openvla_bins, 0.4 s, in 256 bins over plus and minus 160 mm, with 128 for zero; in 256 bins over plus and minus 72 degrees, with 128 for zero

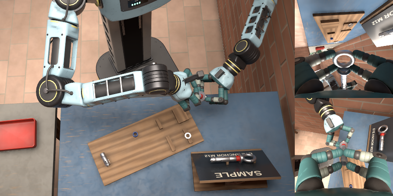R 142 -22 1043, 55 12 83, 25 92 -29, 0, tips 19 -8 106, 19 6 105, -19 13 109, -19 -12 109. L 188 6 1157, -65 73 21, 58 65 -48, 33, tips 19 24 109, 19 -24 110, -19 -21 110, -19 21 109. Base. Camera 1228, 0 -33 -94

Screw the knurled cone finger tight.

125 139 129 175 139 199 5 128 126 131 128 132 132 128 132 132 128 124 132 128 128 128 128 128 128 40 128 128 128 128 128 128 128 128 128 128 128 128 128 128 128
